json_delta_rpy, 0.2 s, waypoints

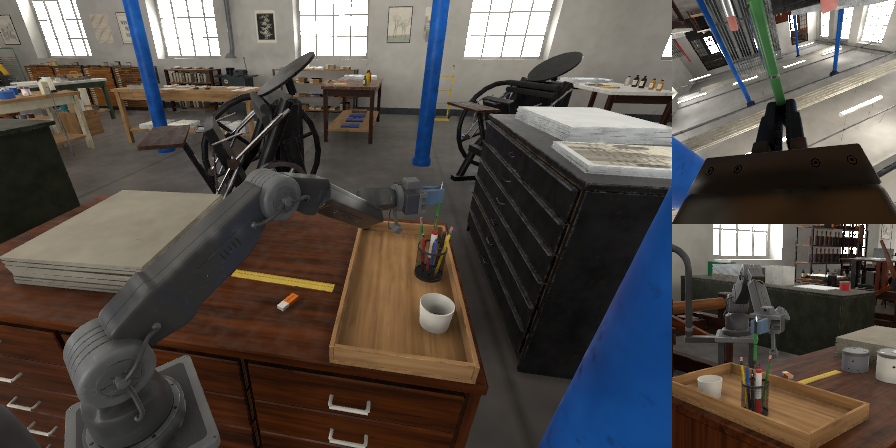R 737 71 1088, 91 -41 0, 41 91 0, 9. Camera 72 -425 1415, 51 73 -46, 82 -57 0

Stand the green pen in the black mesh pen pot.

{"arm": {"position": {"x": -0.1, "y": 0.1, "z": -28.1}, "grip": 0.00}}
